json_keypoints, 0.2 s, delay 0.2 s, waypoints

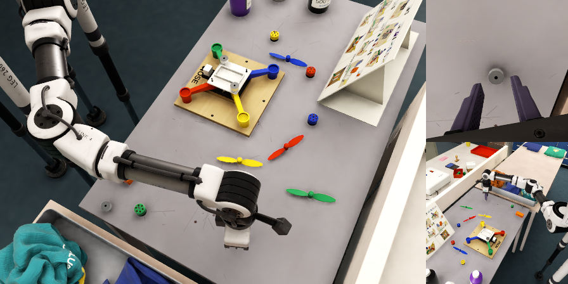R 846 -225 53, 0 0 -100, 36 -93 0, 37. Base. Camera 965 -440 896, -29 40 -87, 87 48 -7
{"arm": {"points": [846.2, -225.4, 173.4, 836.2, -198.9, 53.4, 856.6, -251.6, 53.3]}, "base": [0.0, 0.0, 0.000]}

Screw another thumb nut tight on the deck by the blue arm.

{"arm": {"points": [847.3, -224.3, 168.1, 837.7, -198.0, 48.0, 857.8, -250.8, 48.1]}, "base": [0.2, 0.0, 0.000]}
